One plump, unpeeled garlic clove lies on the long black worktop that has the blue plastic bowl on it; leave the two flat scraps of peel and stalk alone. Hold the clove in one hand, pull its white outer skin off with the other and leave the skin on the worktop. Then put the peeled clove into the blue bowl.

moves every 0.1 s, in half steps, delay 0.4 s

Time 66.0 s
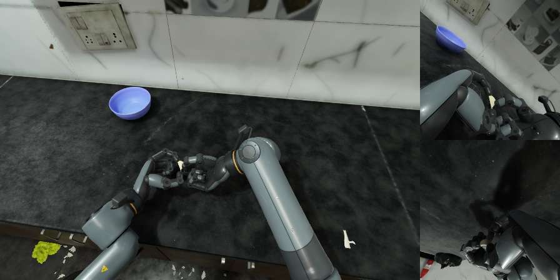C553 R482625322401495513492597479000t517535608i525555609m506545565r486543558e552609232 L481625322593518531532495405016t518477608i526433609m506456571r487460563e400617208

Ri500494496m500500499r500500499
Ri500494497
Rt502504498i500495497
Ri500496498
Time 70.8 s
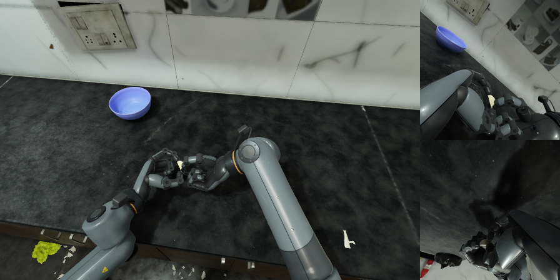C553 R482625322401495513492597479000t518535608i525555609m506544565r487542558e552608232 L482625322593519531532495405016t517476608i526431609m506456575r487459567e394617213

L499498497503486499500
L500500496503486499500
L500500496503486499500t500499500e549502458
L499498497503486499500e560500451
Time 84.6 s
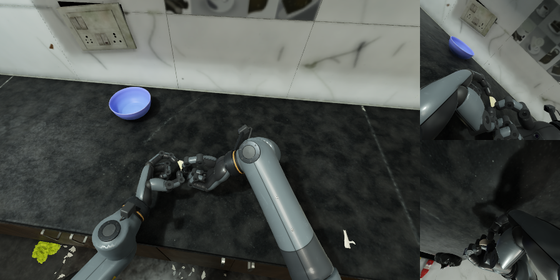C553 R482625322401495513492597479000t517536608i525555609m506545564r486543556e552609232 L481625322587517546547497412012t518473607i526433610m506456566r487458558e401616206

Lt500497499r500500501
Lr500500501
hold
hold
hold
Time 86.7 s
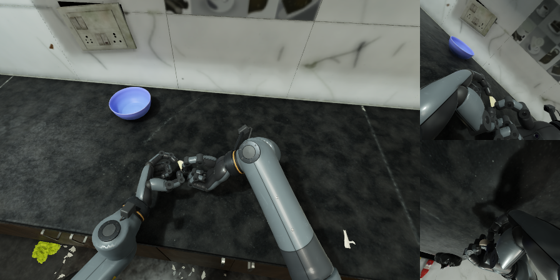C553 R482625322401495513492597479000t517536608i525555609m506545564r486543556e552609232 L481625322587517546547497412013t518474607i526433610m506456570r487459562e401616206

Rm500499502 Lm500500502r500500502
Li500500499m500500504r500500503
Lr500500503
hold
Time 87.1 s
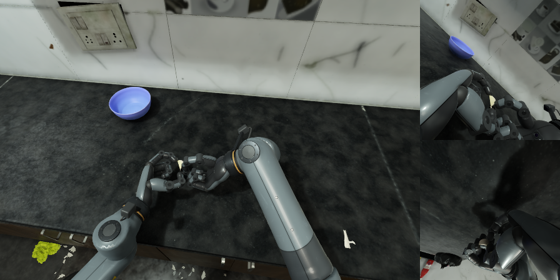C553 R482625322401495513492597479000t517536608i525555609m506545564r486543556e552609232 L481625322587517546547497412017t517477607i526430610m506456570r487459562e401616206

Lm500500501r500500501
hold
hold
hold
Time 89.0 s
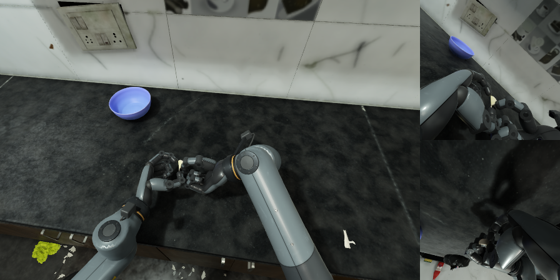C553 R481625321403495523489597477000t518536608i525555609m506544566r487542558e552610227 L481625322587517546547497412013t517474607i526433609m506456574r487459566e401616206

Lt500496500i500505500
Lt500502500i500505500
Li500505500
Li500505500
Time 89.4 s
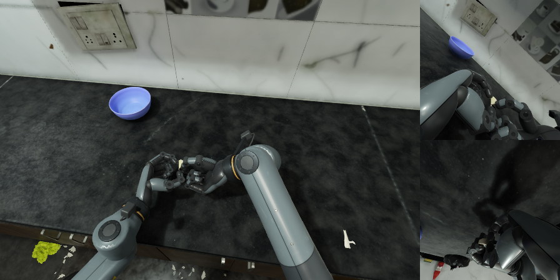C553 R481625321403495523489597477000t518535608i525555609m506544566r487542558e552610227 L481625322587517546547497412008t517472608i525439609m506456574r487459566e401616206

Li500505500
Lt500498499i500501499
Rt501505498i500495497m500501499 Lt500494499i500503498m500500497r500500498
Rt501506497r500500499 Li500503498r500500497
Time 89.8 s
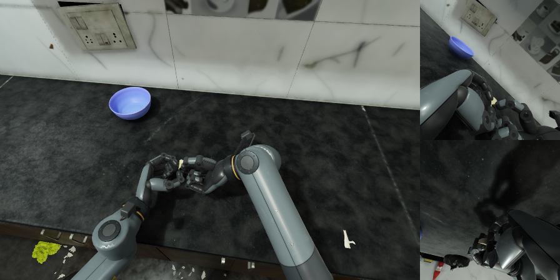C553 R481625321403495523489597477000t518536608i525555609m506544566r487542558e552610227 L481625322587517546547497412006t517473608i525445609m506456574r487459566e401616206

Rt501504498i500496498 Lt501495499m500500497r500500497
Lt501495499i500503499m500500497r500500497
Rt500504498i500497498r500500501 Li500503500m500500497r500500497
Rm500499501 Lm500500497r500500497
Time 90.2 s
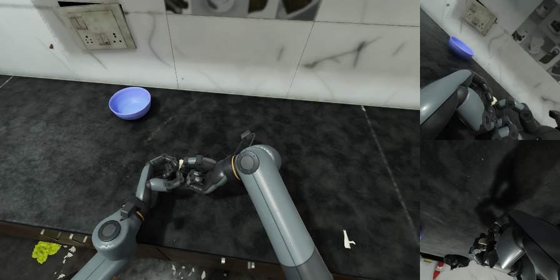C553 R481625321403495523489597477000t518536608i525554609m506545565r487542558e552610227 L481625322587517546547497412002t517471607i524449608m506456573r487459565e401616206

Lt500497500i500502500m500500497r500500497
Lt500496499i500503499m500500497r500499498
Li500501500
Rt500502499i500498499 Lt501496499m500499498r500499499
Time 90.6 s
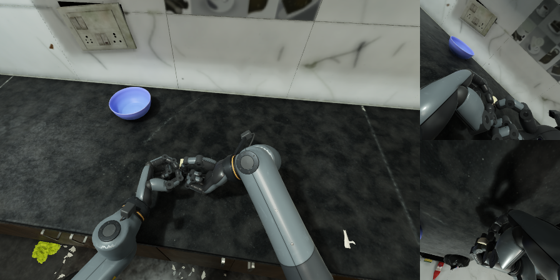C553 R481624321403495523489597477000t518536608i525554609m506545565r487542558e552610227 L481625322587517546547497412000t518466606i524452607m506456569r487459561e401616206

Rt500503499i500497499m500501499r500500499 Lt501496499i500501499r500499499
Rt501504499i500496499m500501498 Lm500499498r500499498
Rt501504498i500496498
Rt501505498i500495498r500500499
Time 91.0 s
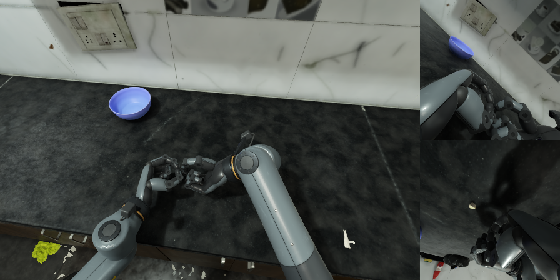C553 R481625321403495523489597477000t518539606i524552607m506544566r487542558e552610227 L481625322587517546547497412000t517465606i524453607m506456566r487458558e401616206

R513496498503500499500t501503499i500498499m500500501r500500501 L488494498503504504500t500499500i500498500m500500501r500500501e482498499
R532492495507500499500t500497500i500505500m500499505r500499505 L469486494506510510500t500505501i501489501m500501505r500501505e459494500
R552488493513500498500t499490502i501512502m500499508r500498508 L453478490507516516500t500512502i502481501m500501508r500502508e419488514
R568486490516500495500t500490502i501511501m500500506r500498507 L445472488509522521500t500512501i502482501m500500506r500501505e383480533
R574484491521500496500t500493501m500500506r500499505 L447472493510524524500t500508500m500500506r500501505e378468546
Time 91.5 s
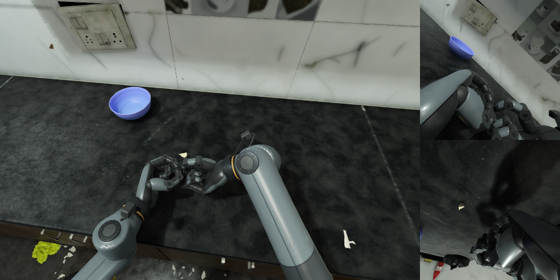C553 R481625321403495523489597477000t518540606i524550607m506545564r487542557e552610227 L481625322587517546547497412000t517463607i524452607m506455564r486457556e401616206

R575484494525498496500i500503500r500500502 L455476498512524523500m500500504e386458556
R569486495528498495500 L465480501512522523500e399450562
R564490497529500493500 L474482506511524522500r500500501e412446567
R553490500531500494500 L482482511511524522500e425442573
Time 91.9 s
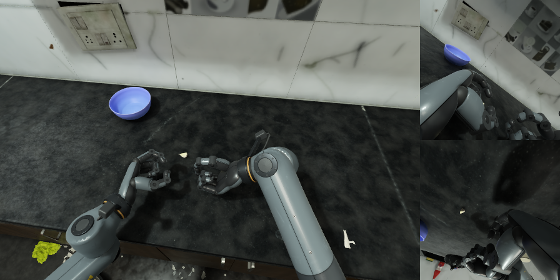C553 R492622320403495523491599486004t517532608i525560609m506544571r487540565e556608222 L472621320590524537537507407011t517473608i526435608m506456571r487459563e385614210

R543492501531500494500 L488486514511524525500e436440577
R533496502531500494500 L496490516511524525500e449440579
R527496506531500494500 L501492519510524524500
R521496507531500494500 L506494522511524522500
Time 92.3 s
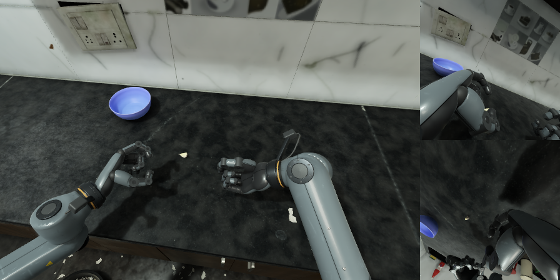C553 R507619319402495521496600506007t517530608i525563609m506544575r487540567e560606215 L464617319590538523517519403016t517476608i526431609m506456575r487460566e362603223

R517500507531500494500 L510496524511524522500
R512502507531500494500 L512498523511524525500
R509502509531500494500 L516500525511524525500
R504502509531500494500 L518502526510522524500
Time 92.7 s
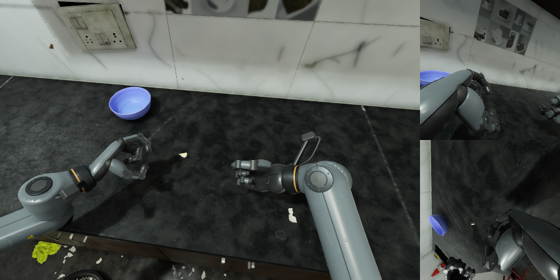C553 R515618319402494519500596529007t517530608i525563609m506544575r487540567e560606210 L462615322585552511495529404016t517476608i526430609m506456575r487460567e351590241

R501502510529500493500 L518504526510522524500
R499504511531502494500 L518506526511524525500
R496504511531502494500 L520508522511524525500
R496504511531500494500 L518510521510524524500
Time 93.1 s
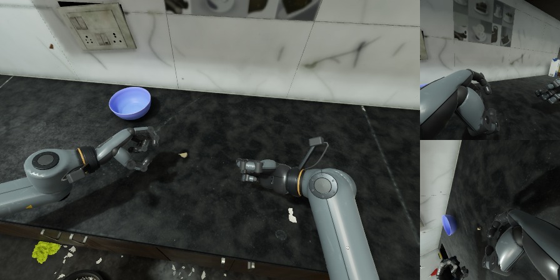C553 R518618321402495517504586551007t517530608i525563609m506544575r487540567e558608208 L465616327575566501472534410016t517476608i526430609m506456575r487460567e349577258

R493504512531500494500 L516512520511524522500
R491506511531500494500 L517514519512524523500
R490506510529500493500 L517516519511524525500
R489504512531500494500 L516516520511524525500
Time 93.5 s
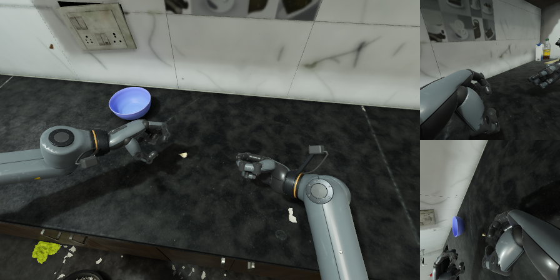C553 R518619323401495517508572569007t517530608i525563609m506544575r487540567e554610206 L469618332562578495451534420016t517476608i526430609m506456575r487460567e353565273

R488506514531500494500 L515518518510522524500
R486506513531500494500 L515520515510522524500e543476538
R486506513531500494500 L515520515511524525500e545484534
R485506515531500494500 L515520515511524525500e548482534
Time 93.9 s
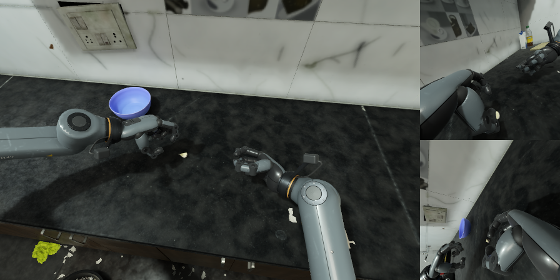C553 R516620326401497515511553584007t517530608i525563609m506544575r487540567e549612206 L472622336546588492432530433016t517476608i526430609m506456575r487460567e360557284

R485506515532500493500 L515520515510524524500
R484506512532500493500 L515522515510524524500
R484506512529500493500 L513522514512522523500
R487506511524500495500 L510518510510518519500
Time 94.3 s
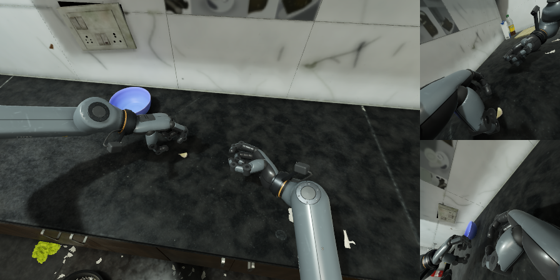C553 R513621329401498514513531594007t517530608i525563609m506544575r487540567e544615208 L474627340528596493416521449017t517476608i526430609m506456575r487460567e369552293

R491504509517500498500 L508512507507512513500
R496502503508500498500 L504506505503506506500
R498500499503500499500
hold
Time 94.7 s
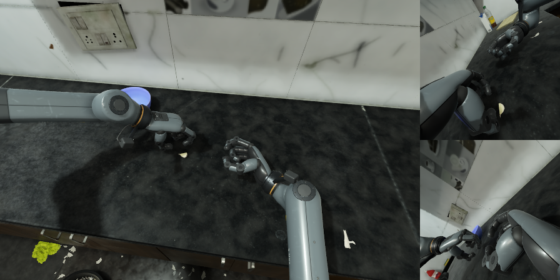C553 R509623332401500514513508599007t517530608i525563609m506544575r487540567e538617212 L476632343510599498406509467016t517476608i526430609m506456575r487460567e380549299

hold
hold
Lt500502502i500498504
Lt500508509i501490512
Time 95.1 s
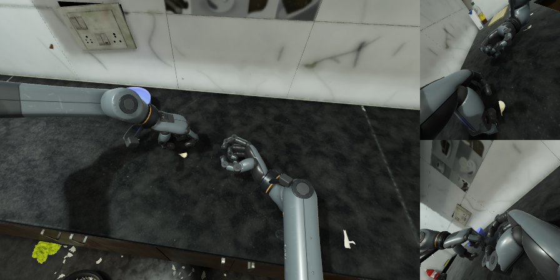C553 R508623333401500513513500599007t517530608i525563609m506544575r487540567e536618214 L477634344503600500404503472016t517476608i526430609m506456575r487460567e384548300

Lt499521515i502476515
Lt500529512i503470509
Lt500527504i502481503
Li501490499
hold
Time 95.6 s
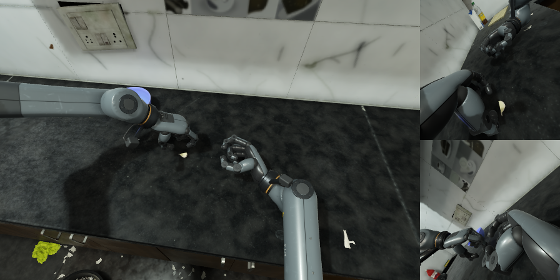C553 R508623333401500513513500599007t517530608i525563609m506544575r487540567e536618214 L477633344504600500404503472026t517482614i527423618m506456575r487460567e384548300

hold
Li500499500
L500500500500498500500t500490502i499508501
L500500500498492499500t500484502i499514502
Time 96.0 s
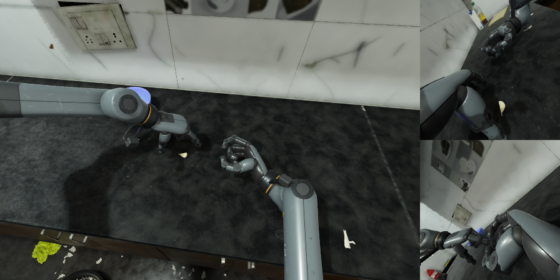C553 R508623333401500513513500599007t517530608i525563609m506544575r487540567e536618214 L477633344504600500404504472070t517512622i529396624m506456575r487460567e384548300

L500500500495484497500t500484501i499514500
L498500499492478498500t500488500i499511500
L498500499492472498500t500489500i499511500
L499500502492470498500t500487500i499512500
L500500500492472498500t500487500i499511500
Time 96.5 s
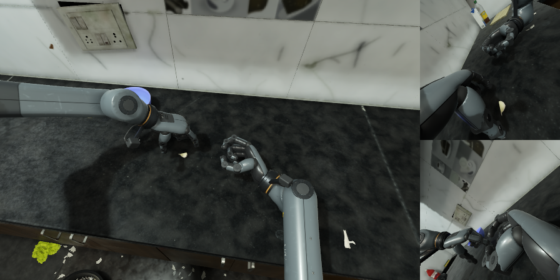C553 R508623333401500513513500599007t517530608i525563609m506544575r487540567e536618214 L477633345504600499405504468053t517500624i528406625m506456575r487460567e384547300

L501500498492472498500t500491500i499512500
L500502500493472496500t500493500i499512500e531452506
L500500500491470495500t500493500i499508500
L500500500492470498500t500492500i500506500
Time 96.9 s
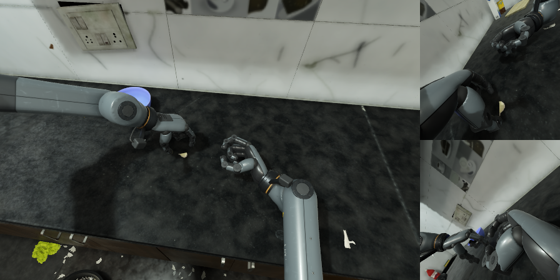C553 R508623333401500513513500599007t517530608i525563609m506544575r487540567e536618214 L477634345507600494414503449030t517485624i526421625m506456575r487460567e386542301

L497502501492472498500t500495499i499508498
L499500502492472498500t500501500i500502500
L500500500492472498500t500499500i500501500
L498500499492472498500t501486496i499512496m500500498r500500498
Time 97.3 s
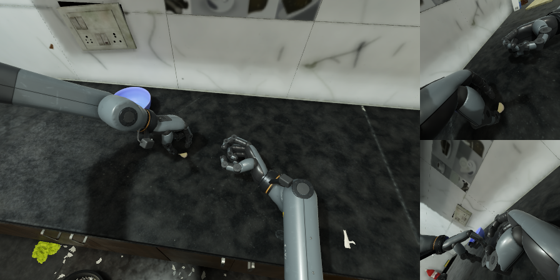C553 R508623333401500513513500599007t517530608i525563609m506544575r487540567e536617214 L477634344511599490428501431014t517475624i525434625m506456575r487460567e392532302

L498502499492472498500t500497500i500499500m500500501r500501500
L497502501492470498500m500500501r500500501
L498502499492470498500r500500501
L498500499492472498500
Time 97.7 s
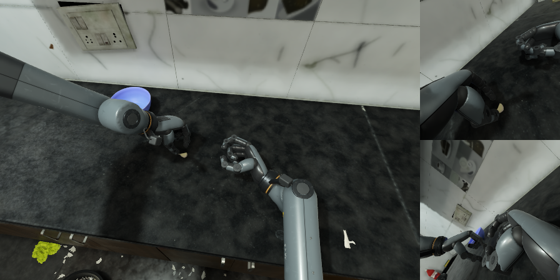C553 R508623333401500513513500599007t517530608i525563609m506544575r487540567e536617214 L477634344515598486444497417008t517472624i525438625m506456575r487460567e401523302

L498500499493472496500
L500502500493470496500e513492498
L498502499492470498500
L497502501492472498500e514492496
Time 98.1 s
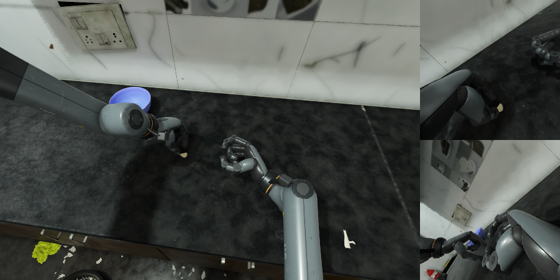C553 R508623333401500513513500599007t517530608i525563609m506544575r487540567e536617214 L476634345520597484464492407007t517470624i525437625m506456575r487460567e407518301

R500500500 L499500502492472498500e510498499
L498502499492470498500
L498500499492470498500e513494498
L498502499492474498500
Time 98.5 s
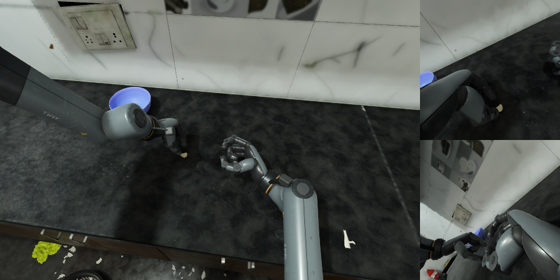C553 R508623333401500513513500599007t517530608i525563609m506544575r487540567e536617214 L476634345526595484486487402007t517470624i525437625m506456575r487460567e411516301

L498500499494480499500e503500499
L500500500498488499500
hold
hold
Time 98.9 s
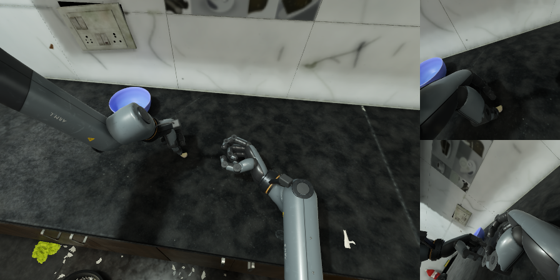C553 R508623333401500513513500599007t517530608i525563609m506544575r487540567e536617214 L476635345532593484507481402007t517470624i525437625m506456575r487460567e413515300

hold
L499506497506496501500t500502500i500499500
L499512497511492501500e491522509
L502518497511492501500t500501500e487530511
L504520497508494502500e490532510
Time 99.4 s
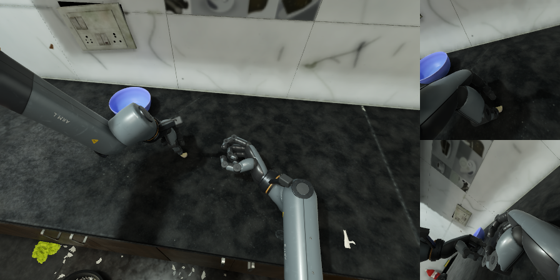C553 R508623333401500513513500599007t517530608i525563609m506544575r487540567e536617214 L475635345534593485514479403007t517470624i525437625m506456575r487460567e413515300

L505516498e493528508
L504510500e488518505
Le492510502
hold
